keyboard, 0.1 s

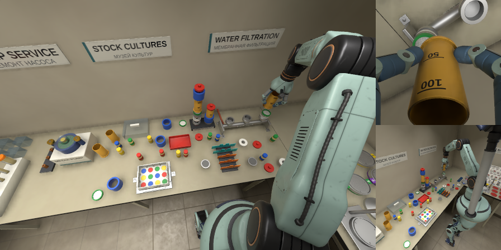R 443 536 538, -1 100 0, -58 -1 82, 39, tips 0 -27 147, 24 14 147, -25 14 147. Base. Head -9 54. Camera 770, 0 81 58, 100 0 0

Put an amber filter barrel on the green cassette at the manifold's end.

> d9 f6 w4 x15 index 1 0 1
